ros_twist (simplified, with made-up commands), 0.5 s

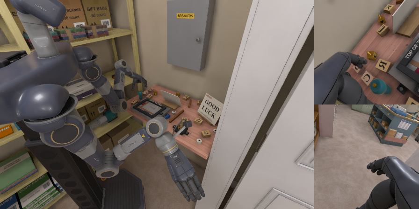R 461 -318 133, 33 -9 -94, 14 -98 14, 96, tips 15 -12 123, 21 106 124, 4 106 125, -13 107 122, -28 104 102. L 342 490 110, 0 0 -100, -96 -28 1, 96, tips 15 12 123, 24 -106 124, 6 -104 126, -10 -40 66, -21 -39 59. Base. Camera 304 -566 672, 14 80 -58, 98 -19 -4

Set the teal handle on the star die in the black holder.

right_twist: {linear: {x: 0.000, y: 0.000, z: 0.000}, angular: {x: 0.00, y: 0.00, z: 0.00}}
right_gripper: {position: 0.096}
right_thumb: {thumb_x: 0.000, thumb_y: 0.000, thumb_z: 0.000}
right_index: {index_x: 0.000, index_y: 0.000, index_z: 0.000}
right_middle: {middle_x: 0.000, middle_y: 0.000, middle_z: 0.000}
right_ring: {ring_x: 0.000, ring_y: 0.000, ring_z: 0.000}
right_little: {little_x: 0.000, little_y: 0.000, little_z: 0.000}
left_twist: {linear: {x: 0.002, y: -0.001, z: -0.042}, angular: {x: 0.01, y: 0.00, z: 0.00}}
left_gripper: {position: 0.075}
left_thumb: {thumb_x: 0.000, thumb_y: -0.033, thumb_z: 0.001}
left_index: {index_x: -0.001, index_y: 0.027, index_z: 0.001}
left_middle: {middle_x: 0.000, middle_y: 0.025, middle_z: -0.001}
left_ring: {ring_x: 0.000, ring_y: 0.000, ring_z: 0.000}
left_little: {little_x: 0.000, little_y: 0.000, little_z: 0.000}
cmd_vel: {linear: {x: 0.000, y: 0.000}, angular: {z: 0.000}}
